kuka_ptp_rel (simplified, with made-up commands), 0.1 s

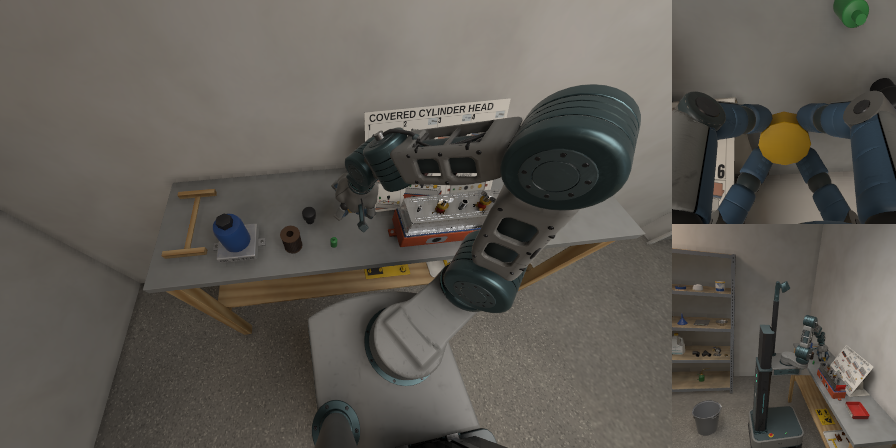R joints 63 -106 2 131 14 31 -6, 434 31 95, 32 1 -95, 72 64 26, 35, tips 0 -27 156, 28 0 156, 0 27 157, -27 0 156. Torso joints 590. Base. Head -10 58. Camera 7 151 697, 52 -9 -85, -17 -99 0

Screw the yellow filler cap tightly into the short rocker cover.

PTP_REL {A1 1.01, A2 0.22, A3 -2.66, A4 1.11, A5 2.37, A6 0.49, A7 -5.32}
GRIP(19.8)
SET_thumb({thumb_x 0.0, thumb_y 2.0, thumb_z -1.0})
SET_index({index_x -3.0, index_y 0.0, index_z -2.1})
SET_middle({middle_x 0.0, middle_y -3.0, middle_z -2.0})
SET_ring({ring_x 3.0, ring_y 0.0, ring_z -2.0})
